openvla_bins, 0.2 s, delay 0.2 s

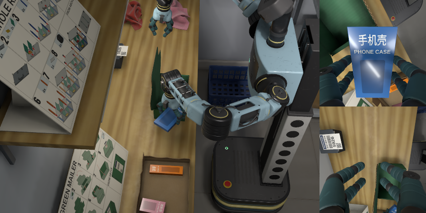R 3 -352 1768, -10 60 79, 99 16 0, 30, tips 19 -23 131, 19 23 131, -19 23 131, -19 -23 131. L 54 34 1639, 4 63 77, 77 47 -42, 73, tips 19 44 131, 19 -46 131, -19 -45 131, -19 45 131. Base. Camera 2235, -3 -62 -78

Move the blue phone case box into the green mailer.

128 128 128 128 128 128 67 128 128 128 128 128 128 128 128 128 128 128 128 128 102 163 128 109 104 134 128 128 128 128 128 128 128 128 128 128 128 128 128 128 128
